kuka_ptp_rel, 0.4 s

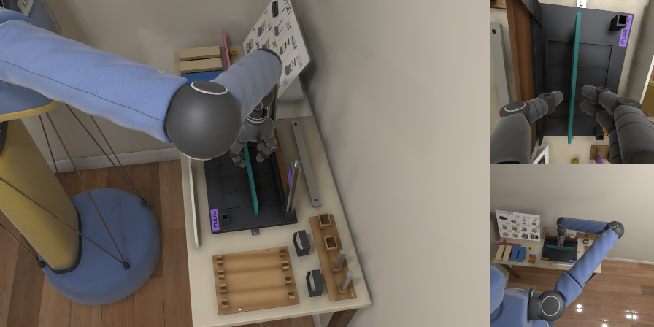R joints 98 45 -125 111 -62 -2 -22, 657 -291 970, -6 0 -100, -99 8 6, 32, tips 0 -28 176, 15 27 178, -15 27 178. Torso joints 900. Base. Camera 455 -1075 2066, 13 57 -81, 97 -22 0

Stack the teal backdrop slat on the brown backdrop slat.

PTP_REL {A1 -1.17, A2 0.49, A3 1.37, A4 0.10, A5 -0.83, A6 -0.74, A7 -0.18}
GRIP(32.5)
SET_torso({t1 -3.0})
